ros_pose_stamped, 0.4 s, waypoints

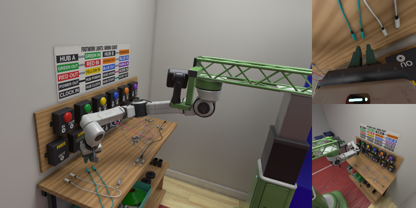R 842 337 85, 37 -21 -91, 50 87 0, 17. Base. Camera 210 1095 753, 32 -89 -33, -92 -37 9
pose: {position: {x: 0.8421, y: 0.3367, z: 0.0846}, orientation: {x: 0.254, y: 0.943, z: -0.056, w: 0.210}}
gripper: {position: 0.0167}
base: {forward: 0.0000, left: 0.0000, turn_left: 0.000}

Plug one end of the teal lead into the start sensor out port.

pose: {position: {x: 0.8461, y: 0.3424, z: 0.0227}, orientation: {x: 0.261, y: 0.941, z: -0.058, w: 0.209}}
gripper: {position: 0.0168}
